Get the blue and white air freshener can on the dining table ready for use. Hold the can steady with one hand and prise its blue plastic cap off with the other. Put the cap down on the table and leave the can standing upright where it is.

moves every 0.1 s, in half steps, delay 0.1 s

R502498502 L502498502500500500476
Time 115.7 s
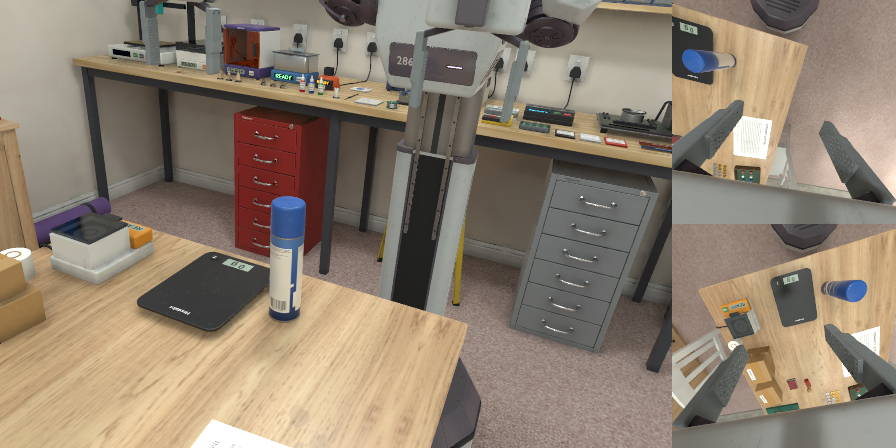C525 R444528451500600500592500460104e446451512 L543528408500600500592500460104e598446437

R497500507496498501500 L501502504498502500500
R486500516488496504500e481496537 L495508507498504500500
R472502528479496505500e469494575 L485514510496508499500
R463504538470492504500e457504603 L478518513494510499500
R460506542464490505500 L472522516492512499500
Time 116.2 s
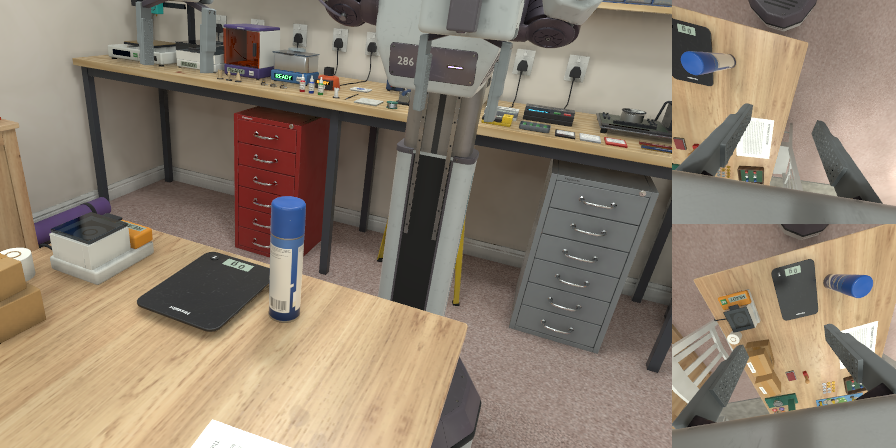C525 R440529455498599489593498463104e442450521 L541531408500600498590499456080e596446437

R459506540463492508500 L472524516492512501500
R463510536465492507500 L474526514492512501500
R470510533465490507500 L473526512492514501500
R476512532465490507500 L473526512494514503500
R478516531465492507500 L474524514494512503500
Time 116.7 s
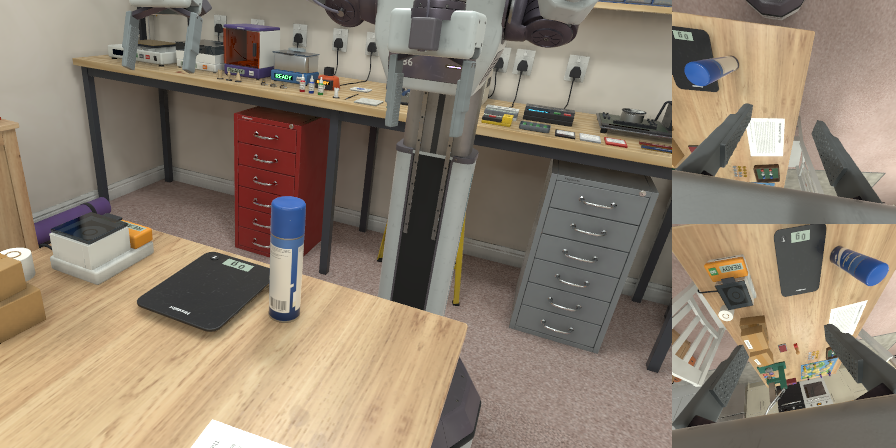C525 R429532465494590456596493473104e429463554 L533538412500600491584495446080e591449436

R484518529465492507500 L474522516492512503500
R490520528465492509500 L472522518492512503500
R498526525465494509500 L472524516494512503500
R505530521465494507500 L472524516495512505500
R515538516465494507500 L472524516495512505500e476510502
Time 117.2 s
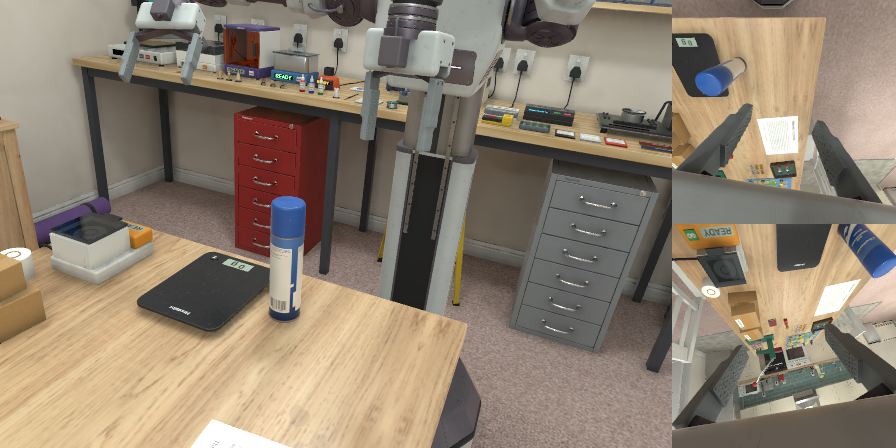C525 R426538472492570429598493483104e427496579 L525544416496599485578494437080e586452435

R526544510465494509500e557642560 L472522516495510505500
R543556506465496509500 L472522518495510505500
R558564497467496509500e586632546 L472522518497512505500
R569566488471498506500 L472522518497512507500
R574566483477500505500 L470524519495510507500
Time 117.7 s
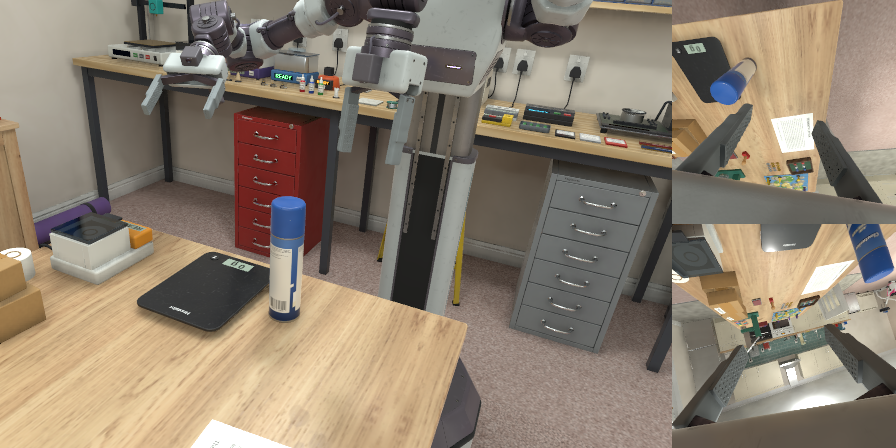C525 R436553473491544411599497489104e444535595 L516551421490598482571494430080e580455435

R577564476481500505500 L472524518495510507500
R579562474484500504500 L470522519497510507500
R581562472488502504500 L471520521497510507500
R582560470490502503500 L471520521497510507500
R582558468492502503500 L471520522497510508500
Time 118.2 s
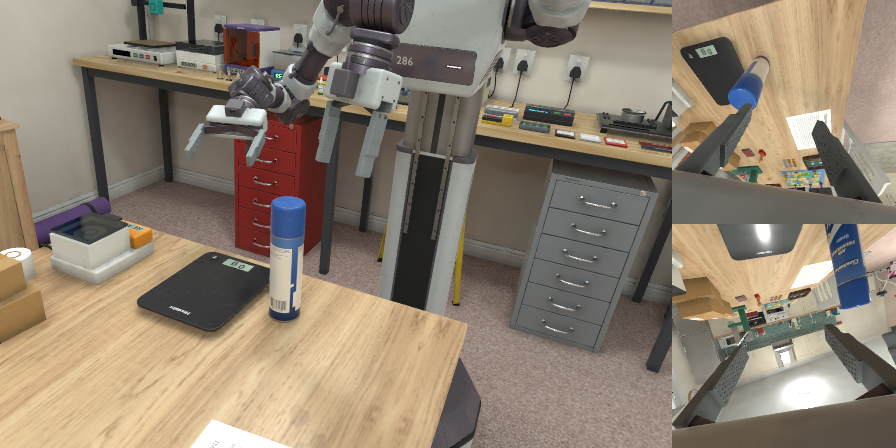C525 R456570465488529405599499488104e474566593 L508557426483596480564495424080e575460435

R582560466494502503500 L471520521497508508500e482516501
R584558463494504503500 L471522521497508508500e478516503
R582556464 L471520522497508508500
R584558463498504500500 L471520524497508508500
R582556464500504500500 L471520522499508508500
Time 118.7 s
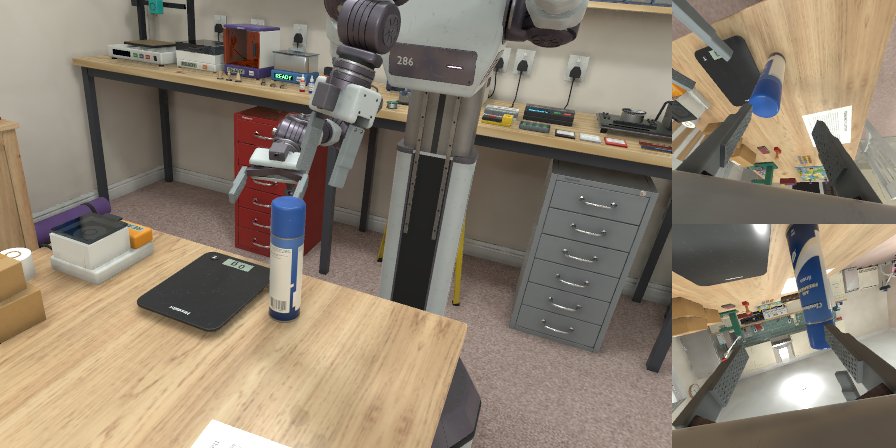C525 R478587455485524404599500485104e510581583 L499563431474594479558498419080e570465435

R572548467500504500500 L475518520499508506500
R557536475 L480512515499506506500
R534522487500502500500 L489506510
hold
hold
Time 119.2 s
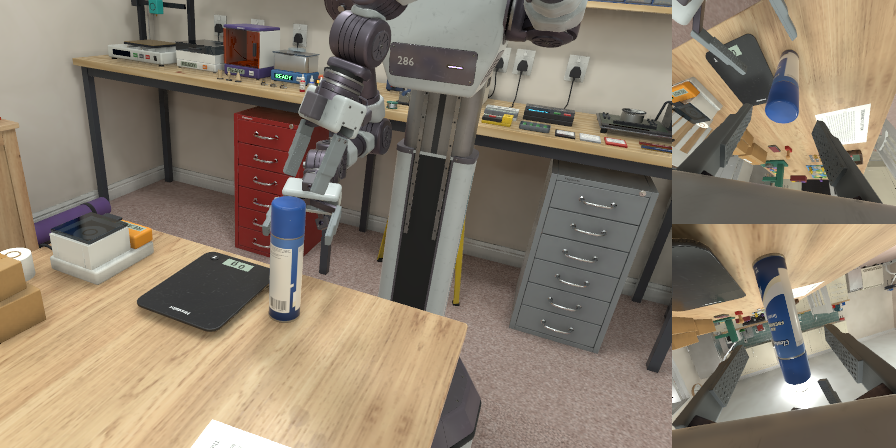C525 R492597448482524405598500482104e532581575 L493567435469593480554500416080e566469435

R500498502 L500498502
hold
hold
R502498502
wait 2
R500498498500500500482 L502502502
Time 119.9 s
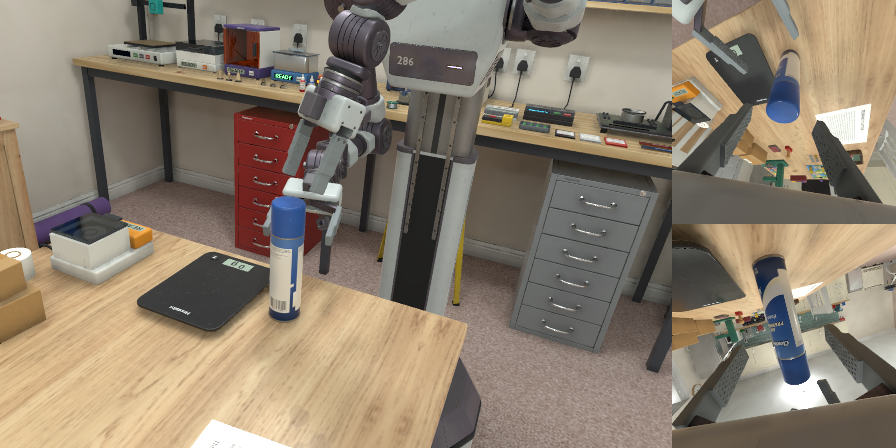C525 R492597448483524405598500482104e532581575 L493567435469593480554500416080e566469435

R496502476 L495518497
R493508453 L487538492500502500500
R488514431500500502500 L480554489e478542499
R484516421 L480558487e479554497
R488512433 L484550490e491560491
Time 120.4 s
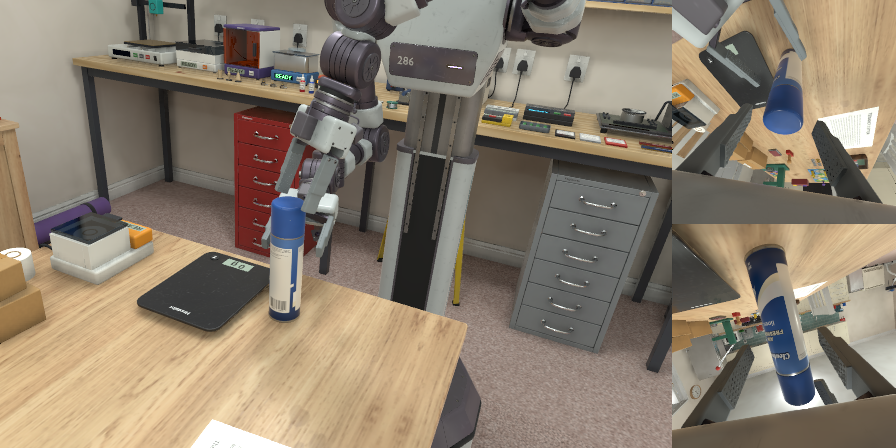C525 R490599437482524405598500482086e530583565 L490576433469593480554500416080e563475435

R493508451 L487538494
R498504470 L493524497498500502500
R497500482 L498512500
L500504500
R500500498
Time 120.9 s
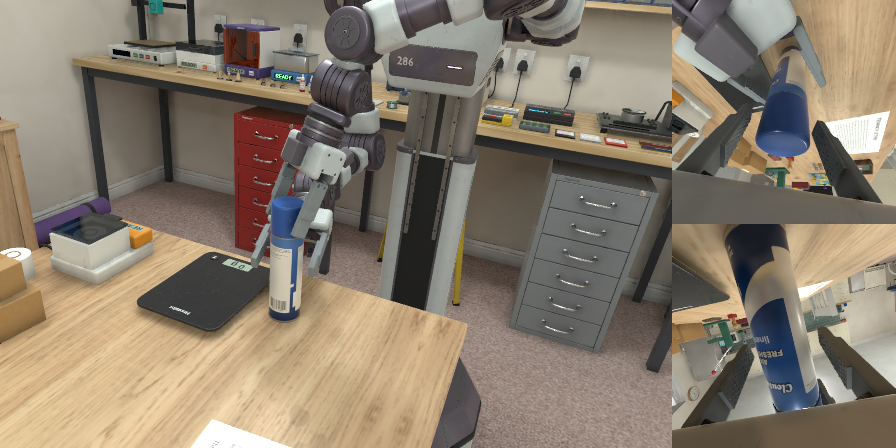C525 R488601426482524405598500482086e526585553 L487584431468593480554500416080e561486434

hold
R502498502500500500460
R502498502500500500460
R502498502500500500460
R500498502500500500463
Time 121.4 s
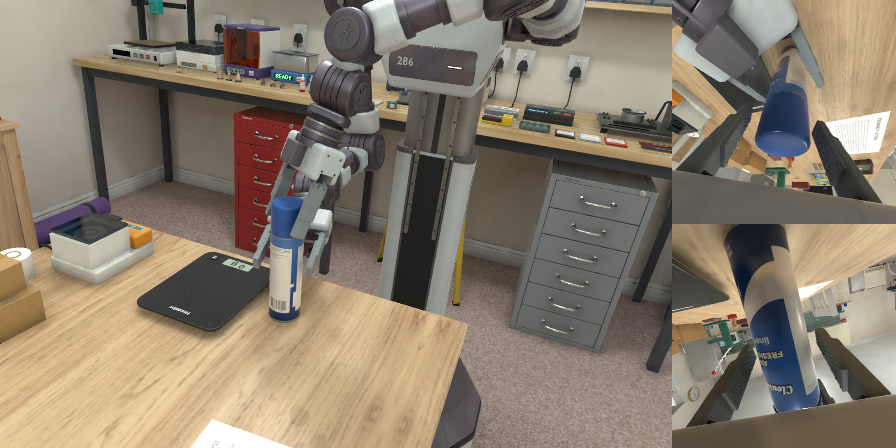C525 R488601426482524405598500482075e526586553 L487585431468593480554500416080e561486434

hold
hold
hold
hold
hold
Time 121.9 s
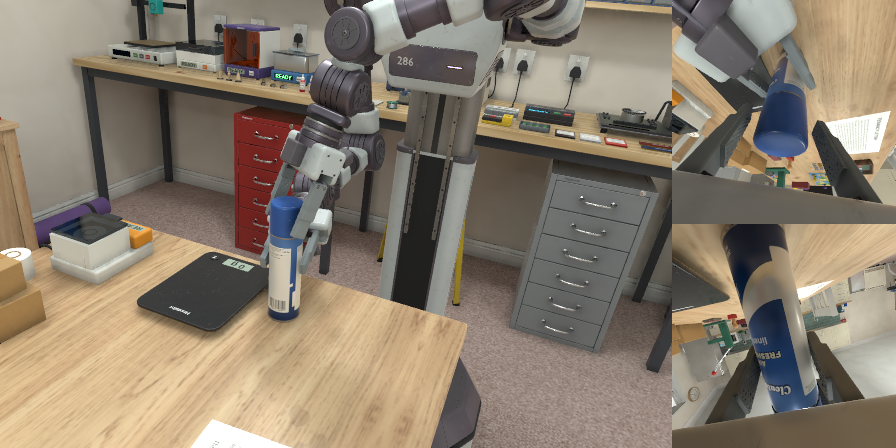C525 R488601426482524405598500482056e526586553 L487585431468593480554500416080e561486434

hold
hold
hold
L503498504
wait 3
L502498502500500500462
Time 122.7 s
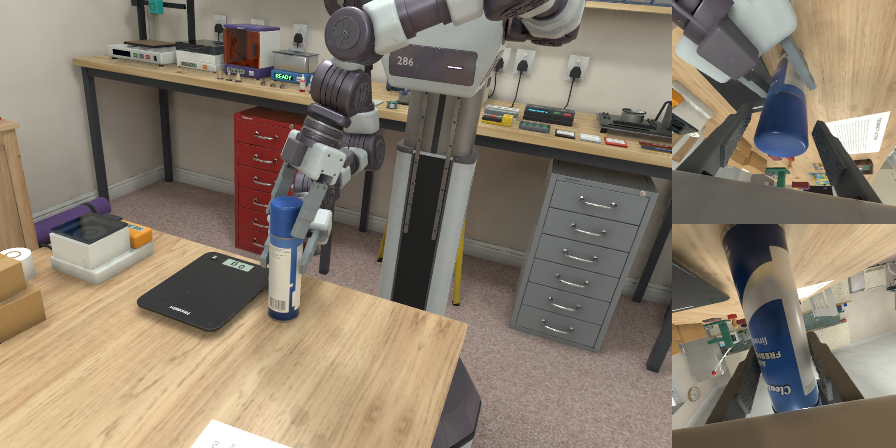C525 R488601426482524405598500482055e526586553 L487585431468593480554500416080e561486434

hold
hold
hold
hold
hold
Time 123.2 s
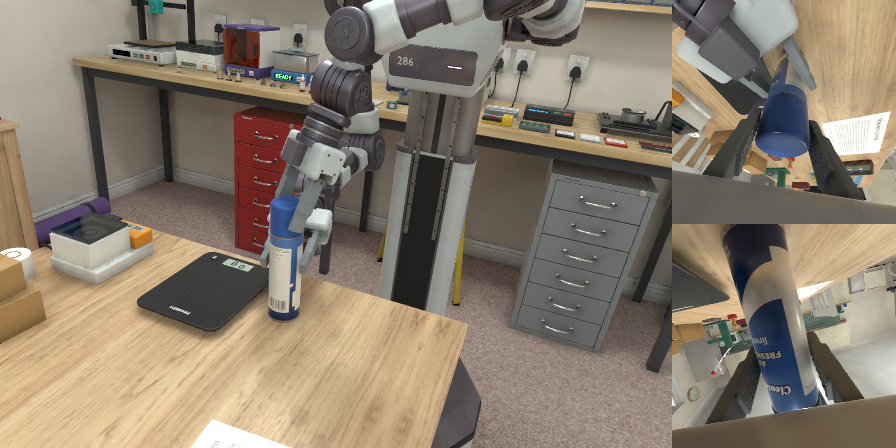C525 R488601426483525405598501482055e526586553 L487585431468593480554500416057e561486434

hold
hold
R502500502 L502494500
R502504502 L502490500498500498500
R502506502 L502484500495500497500
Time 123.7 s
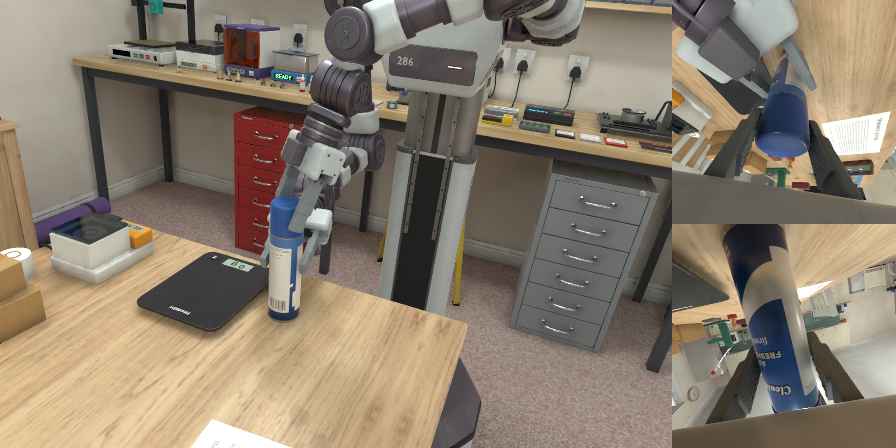C525 R488601426482524405598500482055e526586553 L487584431468593480553500416056e561486434

R501512504 L502478502495500497500
R501512504 L504474501
L503482504500500500500
L500478500502500502500
R501508504 L500472500504500501500
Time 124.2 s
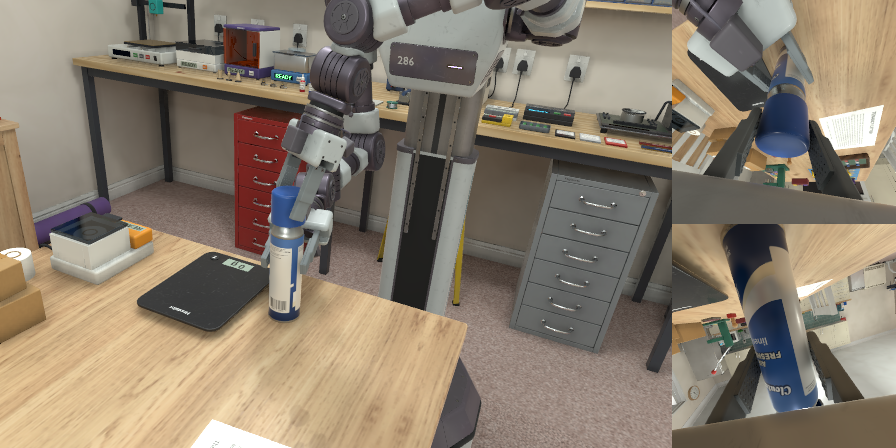C525 R488601426482523404598500482055e526586553 L487579431469592478554498416056e560482435

R501504504 L500470502504500501500
R501502504 L501472504
L501478504
hold
hold
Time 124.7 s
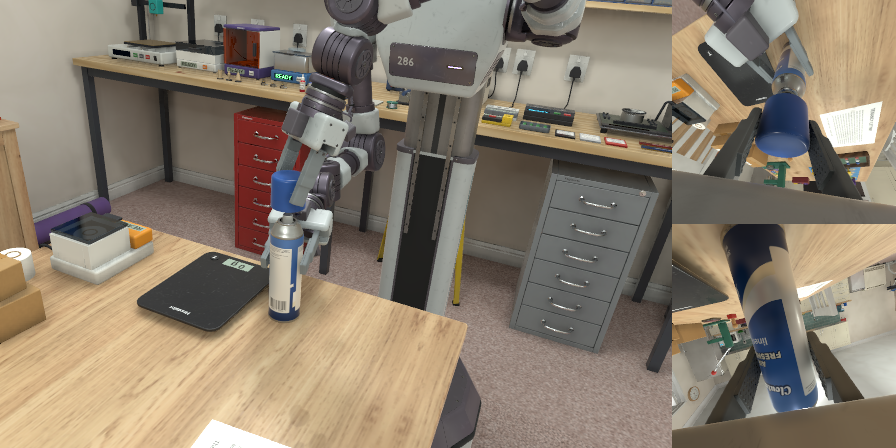C525 R488601426482524405598500482055e526586553 L487573431468593480553500416056e562478434

hold
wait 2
L525498490e521494489
L551500478e545492477
L576502469e572496465
L595510460e587502461
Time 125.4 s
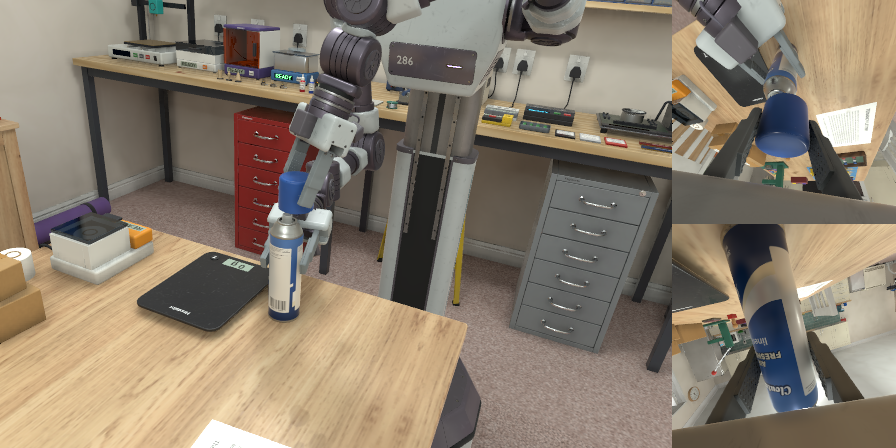C525 R488601426483524405598500482055e526585553 L492573429468593480553500416056e567477432

L595526460e588514463
L584548465e576532469
L563574475e551550476
L542592484e526564484
R500502502 L525602490e506580489
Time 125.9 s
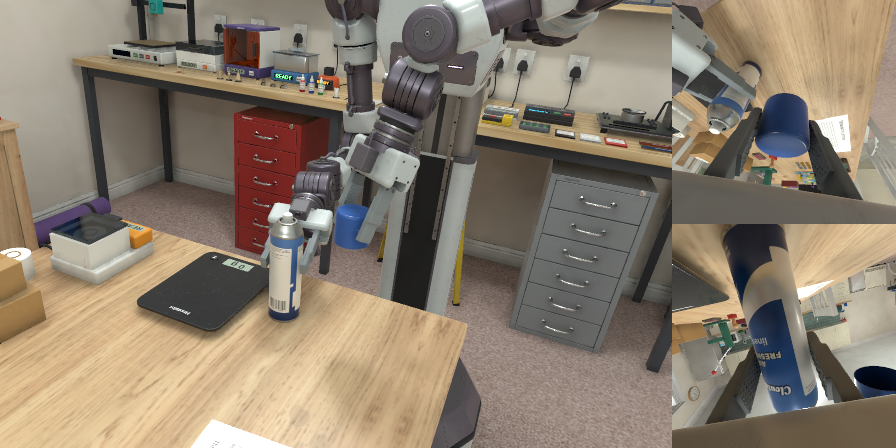C525 R488601426482524405598501482055e526585553 L514584419468593480553500415056e587483423

L514606496e501588494
L506608499e502604500
L502604500e501602506
L502590502e497576508
L500568502
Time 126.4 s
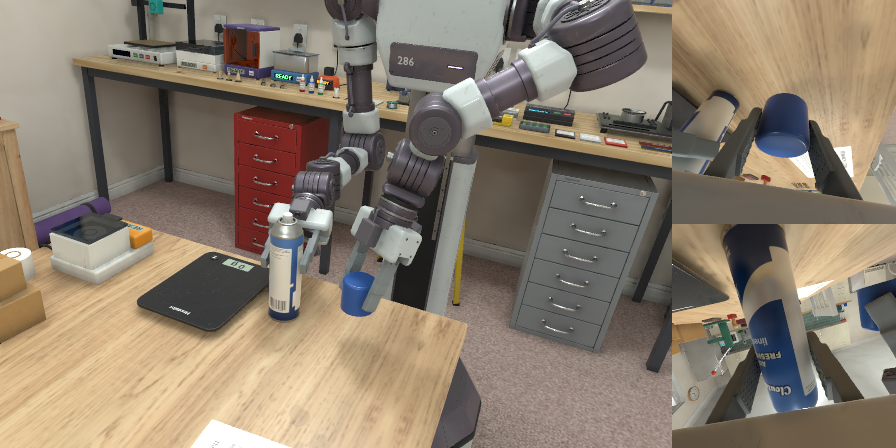C525 R488601426482524405598500482055e526585553 L518613417469593480554500416056e588507422

L498546502
L500530502
L500516502
L500508502
hold
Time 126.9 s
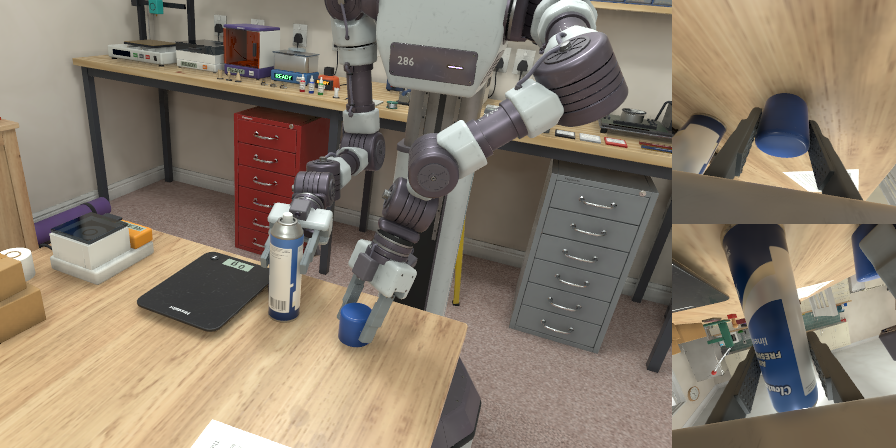C525 R488601426482524405598500482055e526585553 L518625417468593480554500416056e587517424

L500502502
hold
hold
R500500502500500500520 L500502502500500500520
hold
hold
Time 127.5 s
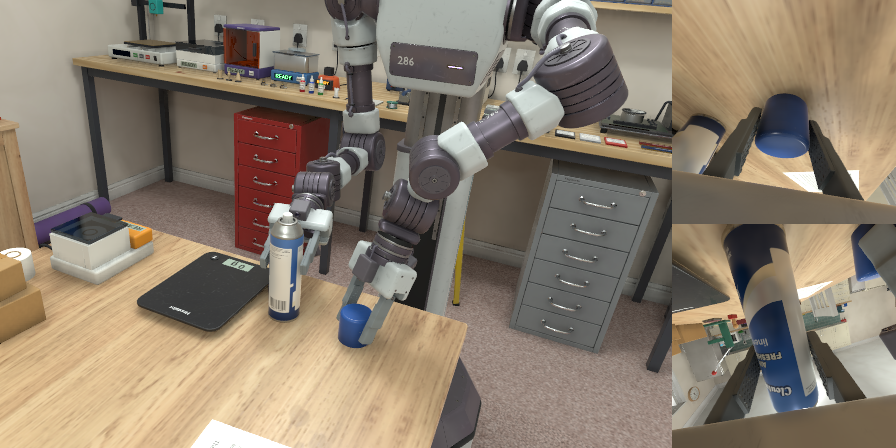C525 R488602426482524405598500482061e526585553 L518626418468593480554500416060e587517424

hold
hold
hold
R503496510500500500528 L502488502
R505492523 L503472504
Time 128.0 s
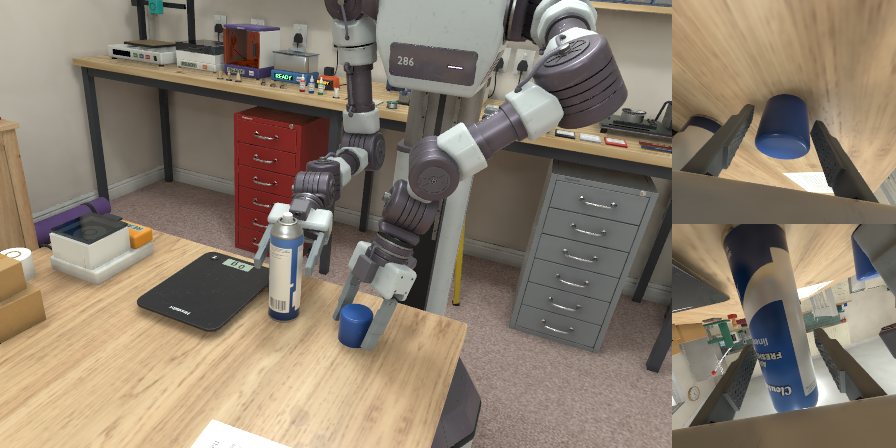C525 R488601426482524405598500482076e526585553 L518626418468593480553500416076e587518424

R509486545 L507450505500500500528e507462491
R512480565 L509430507e510446488
R513478575 L511418508e513440490
R513476575 L511416508e515438492
R512478567 L511424506
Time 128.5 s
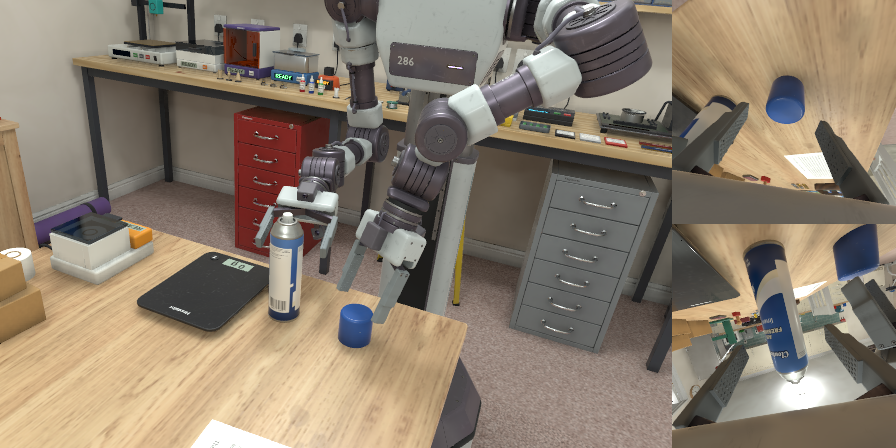C525 R490597441482525405598500482104e529584565 L520609419468593480554500416094e590506422

R510482555e515484546 L509438507
R508488537e511490531 L507458505
R505494518e504496512
L500496500
hold
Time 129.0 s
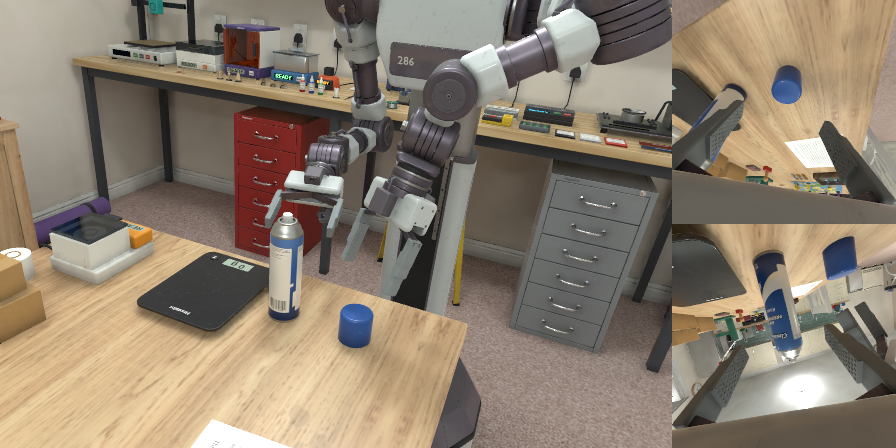C525 R492594451482524405598500482104e533580577 L522598420468593480553500416104e594496421

hold
R500498502
hold
L501500504
R501500504 L499500504
hold
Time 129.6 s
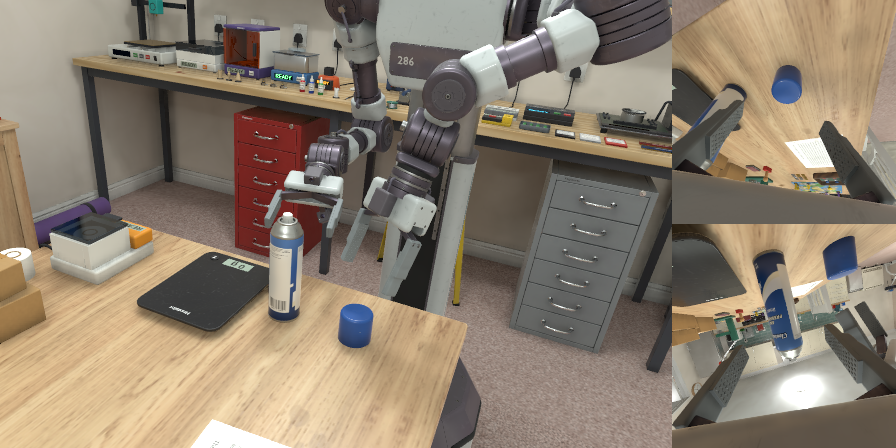C525 R492594451482524405598500482104e533580577 L522598420468593480553500415104e593496421

R500498502
hold
hold
hold
hold
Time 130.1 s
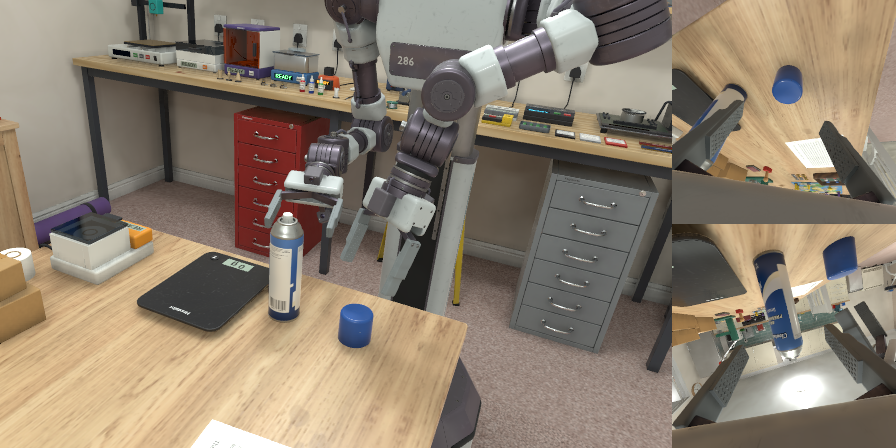C525 R492594451482524405598500482104e533580577 L522598420468593480553500415104e593496421

hold
hold
hold
hold
hold
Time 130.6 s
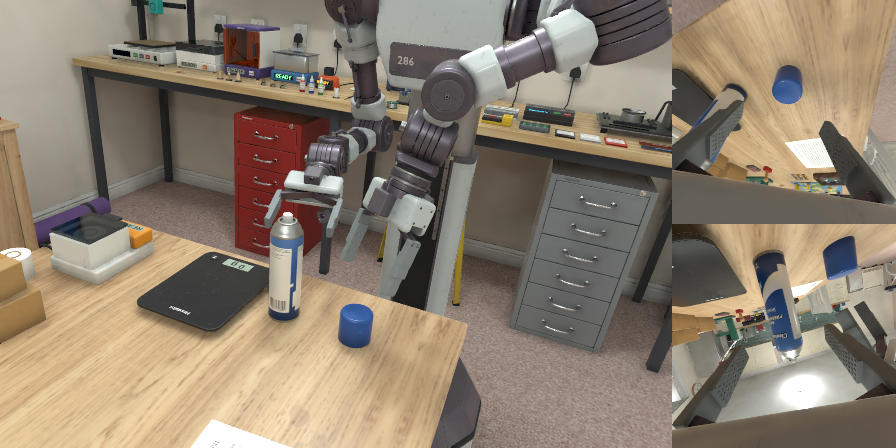C525 R492594451482524405598500482104e533580577 L522598420468593480553500415104e593496421

done
